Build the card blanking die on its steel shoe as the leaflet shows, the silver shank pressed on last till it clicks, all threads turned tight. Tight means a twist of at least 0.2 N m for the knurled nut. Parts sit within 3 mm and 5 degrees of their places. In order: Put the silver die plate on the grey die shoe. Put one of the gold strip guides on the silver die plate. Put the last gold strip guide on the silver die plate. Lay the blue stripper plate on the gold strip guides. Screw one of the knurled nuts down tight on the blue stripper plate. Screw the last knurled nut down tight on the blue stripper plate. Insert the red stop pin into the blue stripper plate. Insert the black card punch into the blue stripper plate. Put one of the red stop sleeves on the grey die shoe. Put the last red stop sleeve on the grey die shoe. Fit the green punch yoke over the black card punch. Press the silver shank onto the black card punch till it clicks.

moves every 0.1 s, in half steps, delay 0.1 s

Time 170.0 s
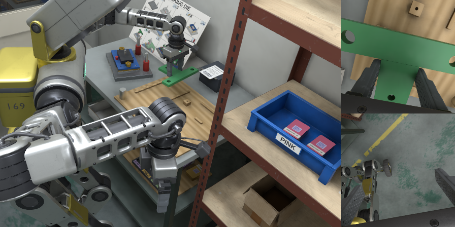C540 R509670386500600500517500401110e447616349 L525718580505600494432499427054e451664594

L448476555501464504500
L447488558501464504500
L446492556500462502500
L448492555500462502500
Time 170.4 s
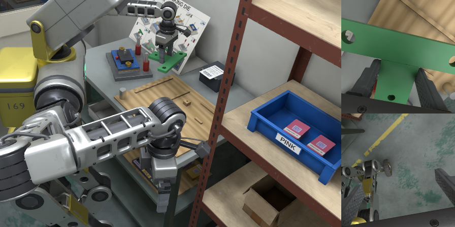C540 R509670386500600500517500401110e447616349 L514711592503600496453498412054e441660598

L448492555501464504500
L447492558501464504500
L447492558502464502500
L446490556502464502500
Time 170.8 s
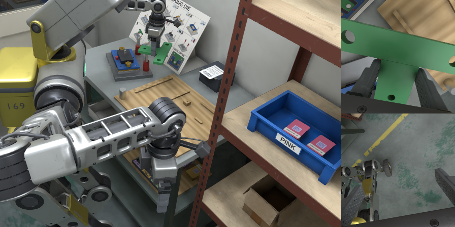C540 R509670386500600500517500401110e447616349 L503710604502600497480497402054e430655599

L448492555503464504500
L448492555503464504500
L450494553502464502500
L452496553502466502500
